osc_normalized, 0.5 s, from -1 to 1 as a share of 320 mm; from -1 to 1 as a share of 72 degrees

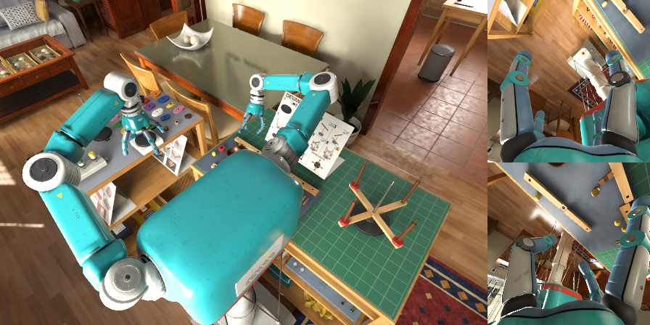R 340 -468 287, -15 38 -91, -99 -12 11, 52, tips 0 -33 123, 96 0 109, 0 33 123, -96 0 109. L 419 -13 491, 0 0 -100, 0 -100 0, 126, tips 0 73 123, 73 0 123, 0 -73 123, -73 0 123. Base. Camera -289 221 1133, 46 -46 -76, -72 -69 -2

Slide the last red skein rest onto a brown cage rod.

[0.014, 0.000, -0.004, 0.000, 0.004, 0.000, 0.17, 0.000, 0.000, 0.000, 0.000, 0.000, 0.000, 0.000, 0.000, 0.000, 0.000, 0.000, 0.000, 0.016, 0.001, -0.005, 0.000, 0.004, 0.000, -1.00, 0.000, 0.000, 0.000, 0.000, 0.000, 0.000, 0.000, 0.000, 0.000, 0.000, 0.000, 0.000, 0.207, 0.000, -0.002]
